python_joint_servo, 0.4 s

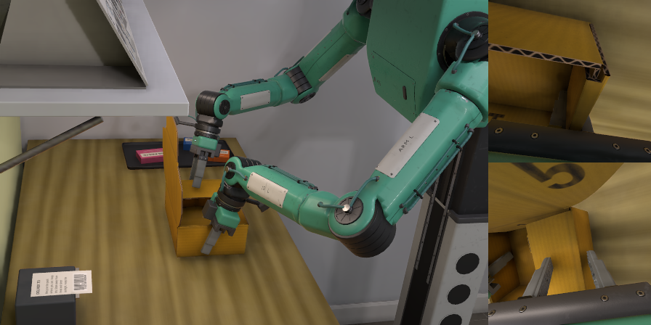R joints 18 38 -37 103 49 -70 38, 543 -201 85, 24 35 -91, 0 -93 -36, 52. L joints 42 18 -80 89 24 -76 73, 547 17 24, 36 0 -93, 0 100 0, 9. Torso joints 868. Base. Camera 822 1290 862, -24 -87 -42, -97 22 9
right.servo_j([0.316, 0.656, -0.642, 1.792, 0.856, -1.227, 0.662])
right.gripper.move(0.052)
left.servo_j([0.726, 0.316, -1.396, 1.551, 0.419, -1.321, 1.282])
left.gripper.move(0.009)
torso.move(0.868)
base.move(0.000, 0.000, 0.000)

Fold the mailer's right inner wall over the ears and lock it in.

right.servo_j([0.394, 0.584, -0.802, 1.757, 0.527, -1.423, 0.776])
right.gripper.move(0.046)
left.servo_j([0.721, 0.318, -1.402, 1.551, 0.397, -1.311, 1.292])
left.gripper.move(0.007)
